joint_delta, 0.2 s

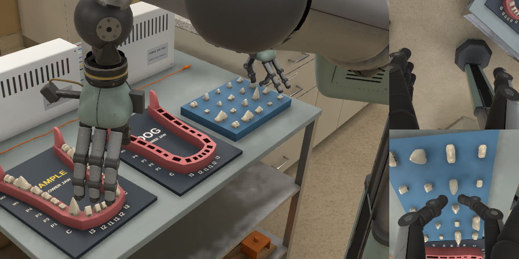R joints 77 97 -125 92 -42 0 -65, 232 -633 102, -1 0 -100, -86 51 1, 15, tips 0 -19 144, 23 102 130, 0 13 145, -23 102 130. L joints 133 60 -128 125 -79 16 -119, 424 316 403, 0 0 -100, 0 -100 0, 126, tips 0 76 145, 23 -74 147, 0 -74 147, -23 -74 147. Torso joints 902. Base. Camera 203 929 882, 13 -83 -54, -98 -18 5

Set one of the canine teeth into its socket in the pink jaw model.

R496494494496510502503509t500497501i500501499m500506502r500501499 L500499500499500500500500 B500500500
